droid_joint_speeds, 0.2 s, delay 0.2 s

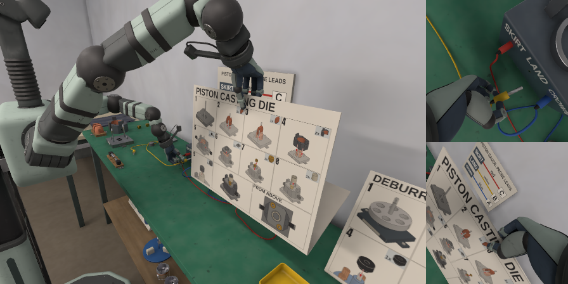R joints 157 37 4 33 65 -77 -107, 462 -541 446, 7 0 -100, 96 25 7, 0, tips 13 32 104, 18 43 106, 4 40 103, -10 39 101. L joints 89 12 83 81 61 11 81, 567 -47 53, 37 -76 -53, -4 -58 81, 2, tips 13 -29 89, 16 -48 91, 6 -38 53, -8 -36 47. Torso joints 742. Base. Camera 75 -927 570, 56 74 -38, 80 -60 0

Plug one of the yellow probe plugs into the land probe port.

[-0.01, 0.00, -0.01, -0.01, -0.01, -0.01, 0.01, 1.00, 0.000, 0.000, 0.000, 0.000, 0.000, 0.000, 0.000, 0.000, 0.000, 0.000, 0.000, 0.000, 0.00, -0.01, -0.01, -0.03, -0.01, -0.01, -0.01, 1.00, -0.009, 0.040, 0.030, -0.009, -0.040, 0.040, 0.000, 0.000, -0.005, -0.005, -0.008, -0.009, 0.000, 0.000, 0.000, 0.00]
